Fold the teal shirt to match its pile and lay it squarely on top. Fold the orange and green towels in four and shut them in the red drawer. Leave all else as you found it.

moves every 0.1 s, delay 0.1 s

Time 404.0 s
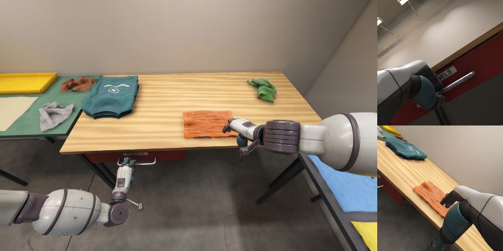C549 R546637344497600509471490595119t522488652i530628654m506628655e660555272 L425696349496558581503581442004t522455653i530431655m506430655e356599274 E500549

Lt500498500
Lt501492497i500510497m500504498
Lt502479491i499519493m500509496
Lt504467484i499526488m500513494
Lt504466484i499525489
Lt504468485
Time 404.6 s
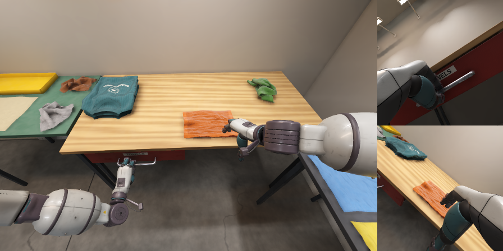C549 R546637344497600509471491595119t522488652i530628654m506628655e660555271 L425697349496558581503581442000t522449652i529433654m506433653e356599274 E500549

Li500523489
Li500524489m501507497
Lt504468485
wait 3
L500497496i499523489m501508496
L500497492
L501497486
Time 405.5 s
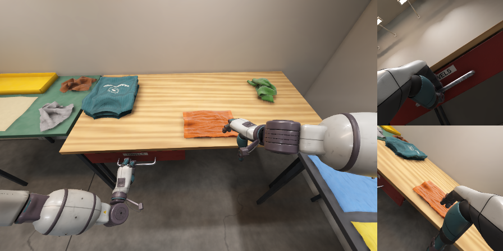C549 R546637344497600509471490595119t522488652i530628654m506628655e660555271 L425697349496558581503581442000t522449652i531434654m506435653e356599274 E500549

L502497479
L502497475
L501497475
L501497477
L502497477
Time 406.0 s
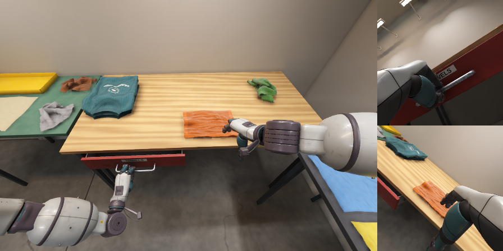C549 R546637344497600509471490595119t522488652i530628654m506628655e660555272 L425697339496558581503581442000t522449652i531435654m507436652e355600270 E500549

L502497477
L502497477
L502497476
L502497476
L502497477
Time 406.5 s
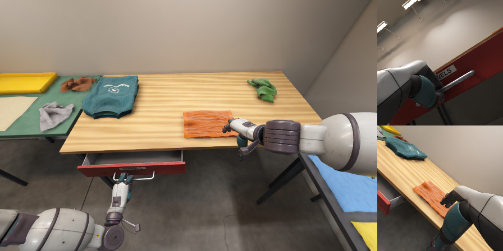C549 R546637344497600509471490595119t522488652i530628654m506628655e660555271 L426697328496558581503581442000t522449652i531435654m507436652e353602265 E500549

L502497477
L502497476
L502497476
L502497476
L502497477
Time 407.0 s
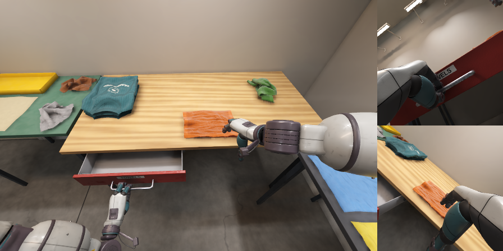C549 R546637344497600509471490595119t522488652i530628654m506628655e660555271 L426697316496558581503581442000t522449652i531435654m507436652e352603260 E500549

L502497476
L502497477
L502498476
L502497476
L502497476
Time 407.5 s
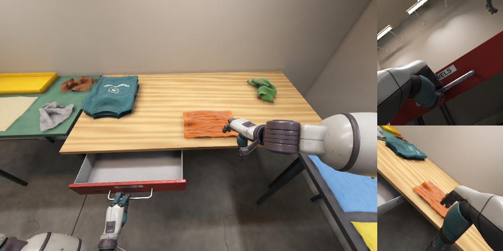C549 R546637344497600509471490595119t522488652i530628654m506628655e660555271 L427697305496558581503581442000t522448652i531435654m507436652e351605256 E500549

L502498477
L501498478
L501498481
L501497486
hold
